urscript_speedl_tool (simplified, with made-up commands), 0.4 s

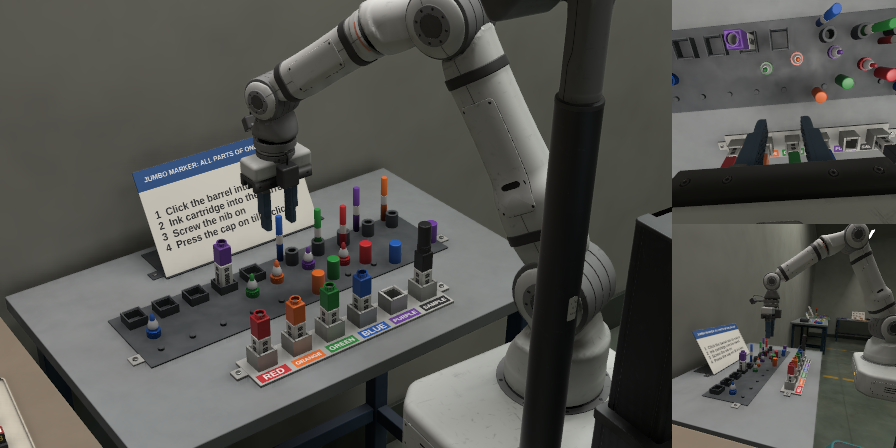R -103 866 1541, 1 100 0, 81 0 59, 37. Base. Camera 1036, 0 49 87, 100 1 0

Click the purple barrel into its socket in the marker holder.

speedl(in_tool([0.180, -0.106, 0.056, 0.00, 0.00, 0.00]), a=5)
rq_move(169)
set_base([0.000, 0.000, 0.000])
